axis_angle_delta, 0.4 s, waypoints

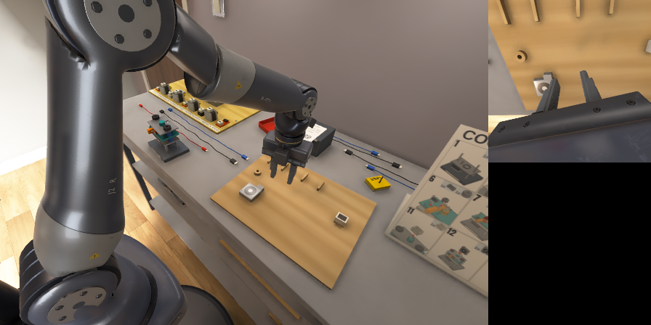R 504 -131 91, 0 1 -100, 12 -99 -1, 38. Base. Camera 99 -297 522, 60 44 -67, 59 -81 0

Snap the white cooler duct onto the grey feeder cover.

position: 1.3 -15.2 -2.9; rotation: -0.03 0.00 -1.00 10.0
base: 0.0 0.0 0.0
